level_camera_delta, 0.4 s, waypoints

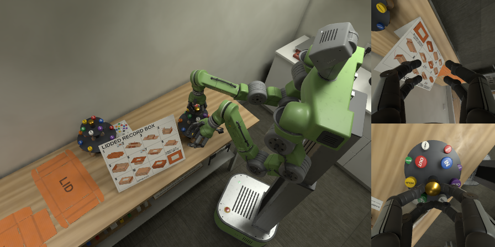R 104 1098 946, 0 100 0, 94 -1 -35, 21, tips 18 -19 146, 18 19 146, -18 6 141, -18 -4 140. L 72 1014 690, -56 83 -4, 8 0 -100, 46, tips 19 31 147, 18 -31 146, -18 -31 147, -18 31 146. Base. Camera 1324, 3 79 61, 100 -4 0

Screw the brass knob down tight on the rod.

R490499512500611500485t500531484i500458475m500474484r500526484 L501500500500500500499t500499500i500500500m500500500r500500500 B500500500
